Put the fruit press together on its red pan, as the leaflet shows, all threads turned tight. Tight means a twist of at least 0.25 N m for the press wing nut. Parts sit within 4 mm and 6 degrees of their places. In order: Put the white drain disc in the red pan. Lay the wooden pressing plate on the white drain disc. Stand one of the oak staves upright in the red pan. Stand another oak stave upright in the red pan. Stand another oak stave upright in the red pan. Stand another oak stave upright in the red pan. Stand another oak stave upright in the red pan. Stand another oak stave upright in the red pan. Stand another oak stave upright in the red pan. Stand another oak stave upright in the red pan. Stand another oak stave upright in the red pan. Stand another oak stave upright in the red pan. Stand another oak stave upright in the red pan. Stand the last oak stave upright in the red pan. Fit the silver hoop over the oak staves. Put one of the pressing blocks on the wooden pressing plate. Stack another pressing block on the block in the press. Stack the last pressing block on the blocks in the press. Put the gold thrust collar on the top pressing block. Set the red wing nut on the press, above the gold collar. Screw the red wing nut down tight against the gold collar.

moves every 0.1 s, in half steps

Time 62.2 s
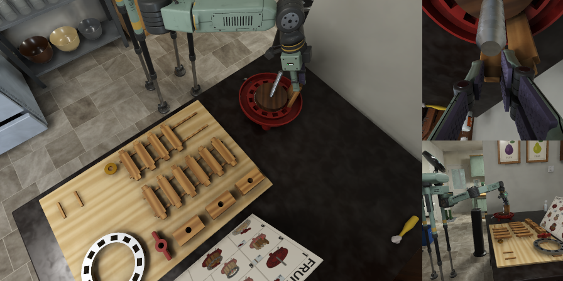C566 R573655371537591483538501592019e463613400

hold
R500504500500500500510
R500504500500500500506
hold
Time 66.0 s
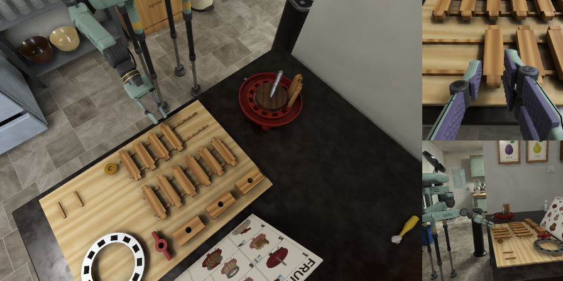C566 R454680353553550432421500439025e369654468

hold
R499514498500500500506
R499528496
R502536494
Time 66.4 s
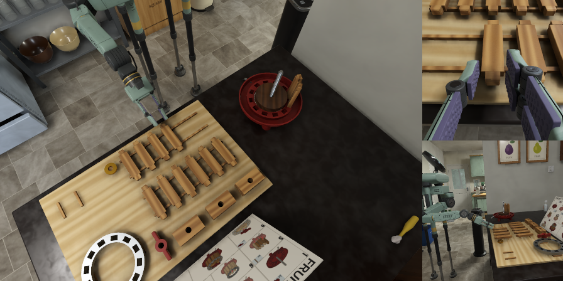C566 R454683352553550432421500439031e370655468

R504532493
R503526495
R503518497
R501510498
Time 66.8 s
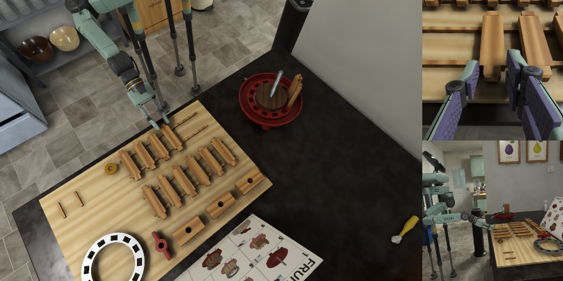C566 R455688351553550432421500439031e371659468

hold
hold
hold
R500500500500502500469
hold
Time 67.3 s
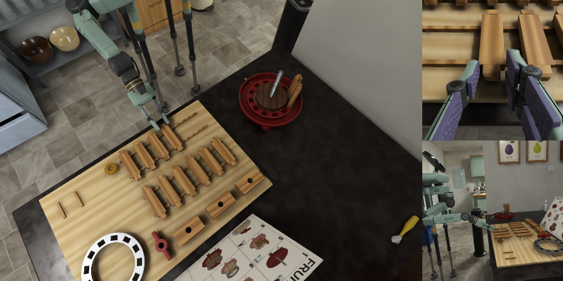C566 R455688351553550431421500439027e371659468

hold
hold
hold
hold
